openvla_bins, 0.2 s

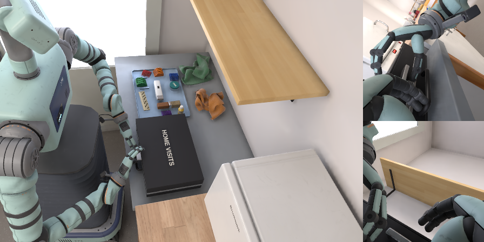R -176 137 1116, 56 -39 73, 29 -73 -62, 50, tips 13 8 105, 18 70 106, 4 71 105. L -225 103 1200, 19 69 70, -49 -55 68, 50, tips 13 -8 105, 17 -71 105, 3 -71 105. Base. Camera 1061, 12 -60 -79

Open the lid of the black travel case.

128 128 128 128 128 128 158 128 128 128 128 128 128 128 128 128 128 128 128 128 128 128 158 128 128 128 128 128 128 128 128 128 128 128 128
